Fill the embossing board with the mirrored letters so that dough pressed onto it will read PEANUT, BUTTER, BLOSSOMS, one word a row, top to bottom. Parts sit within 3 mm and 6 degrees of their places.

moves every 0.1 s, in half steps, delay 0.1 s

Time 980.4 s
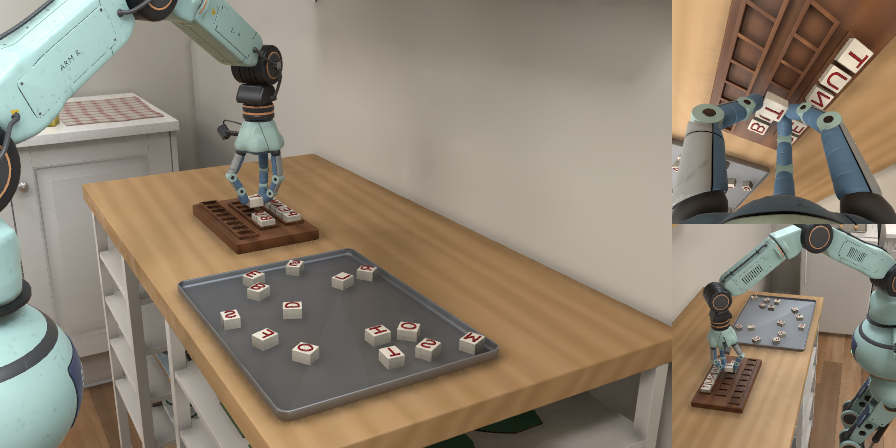C519 R464606600500600500588500547020t500466647i508505646m491506647e429505530

R500506500
hold
hold
hold
hold
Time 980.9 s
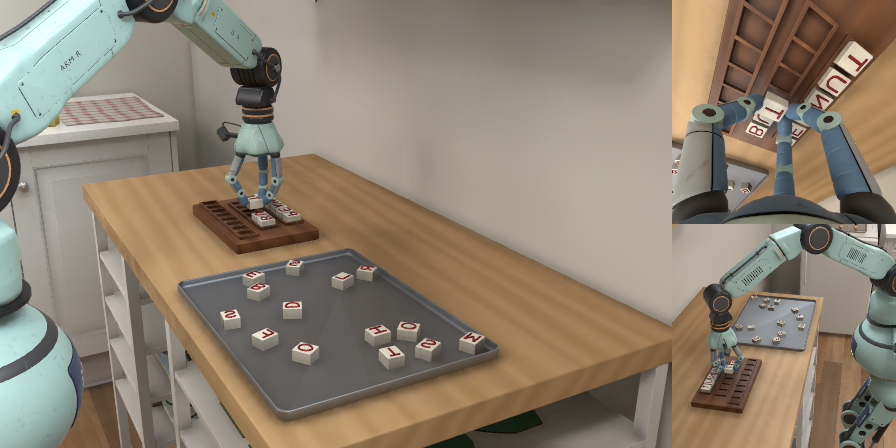C519 R464607600500600500588500547020t500466647i508505646m491506647e429506530

R502506499500502500500
R502514496500504500500
R502518496
R502518499
R501514502
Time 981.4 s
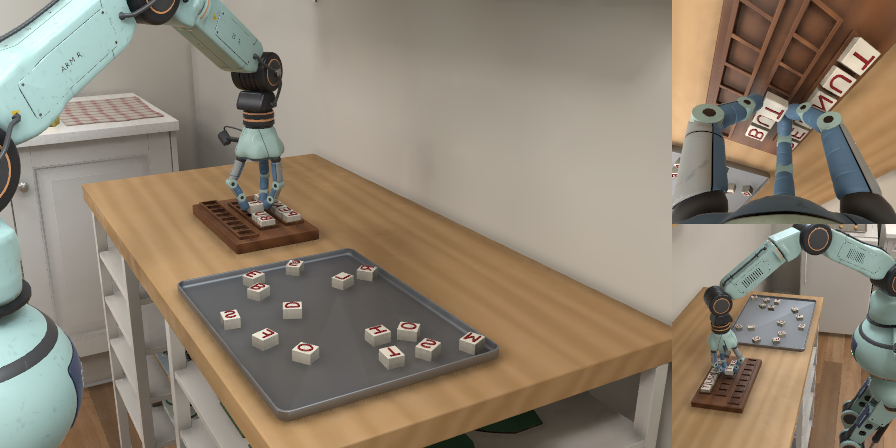C519 R464610600500600500589500545020t500466647i508505646m491506647e430507531

R500510500
hold
hold
R500498500
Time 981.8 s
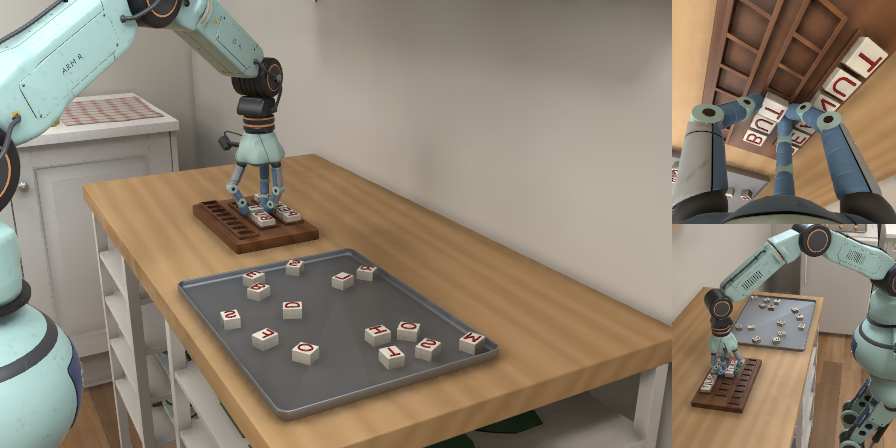C519 R464612600500600500589500545020t500466647i508505646m492506647e430508531

R498492501
hold
hold
R500504500
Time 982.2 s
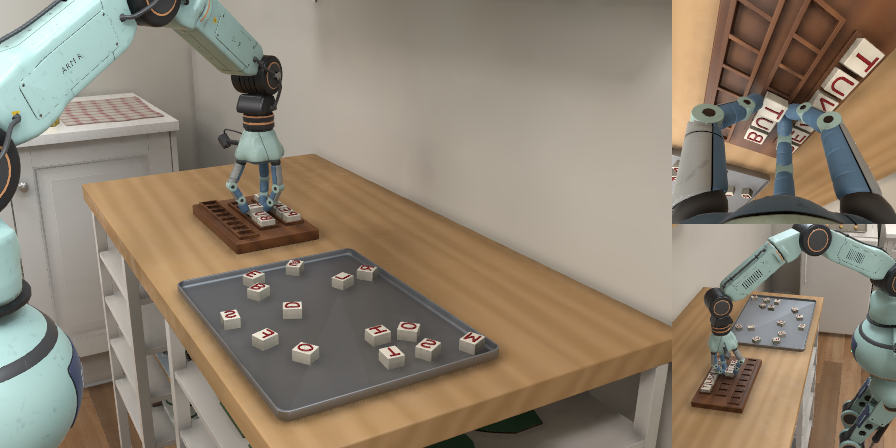C519 R464611600500600500589500545020t500466647i508505646m492506647e430507531

R500506500
R500506500
R500504500
hold
